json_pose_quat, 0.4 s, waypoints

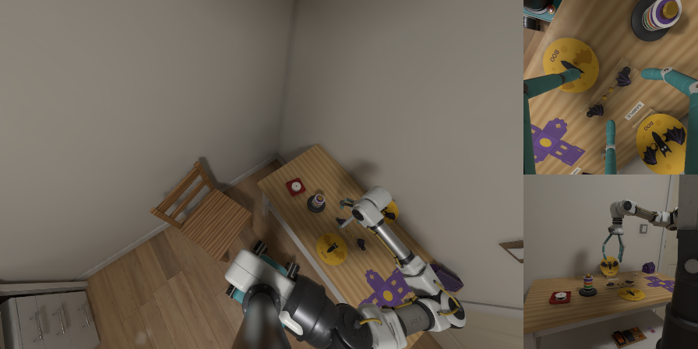R 461 -187 209, 0 0 -100, 97 -24 0, 100, tips 0 -56 200, 49 28 199, -49 28 200. Base. Camera 28 25 1214, 37 24 -90, 54 -84 -1
{"arm": {"position": [0.461, -0.187, 0.209], "rotation": [0.001, -0.789, -0.615, -0.001], "gripper": 0.100, "thumb": [0.000, -0.056, 0.200], "index": [0.049, 0.028, 0.199], "middle": [-0.049, 0.028, 0.200]}, "base": [0.000, 0.000, 0.000]}

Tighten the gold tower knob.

{"done": true}
